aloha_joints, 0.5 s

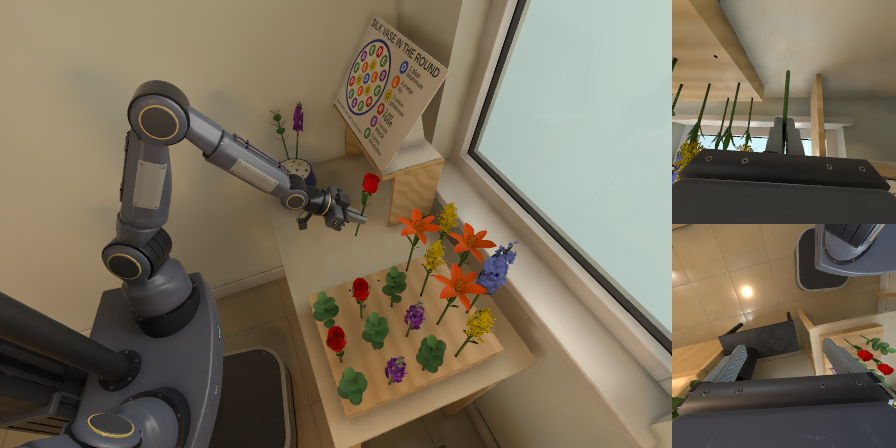R joints 35 -13 19 82 -15 104 -20, 282 -377 409, 0 0 -100, 0 100 0, 110. L joints -11 32 -21 109 -6 -10 -8, 605 252 128, 76 -2 -65, 4 100 1, 5. Torso joints 518. Base. Camera 458 -298 806, 8 63 -77, 98 -20 -6
[-0.188, 0.553, -0.371, 1.896, -0.099, -0.177, -0.140, 0.04, 0.602, -0.229, 0.339, 1.433, -0.269, 1.822, -0.349, 1.00, 0.518, 0.000, 0.000, 0.000]

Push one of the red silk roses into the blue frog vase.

[-0.050, 0.468, -0.425, 1.751, -0.127, 0.143, -0.156, 0.00, 0.602, -0.229, 0.340, 1.433, -0.270, 1.822, -0.348, 1.00, 0.518, 0.000, 0.000, 0.000]
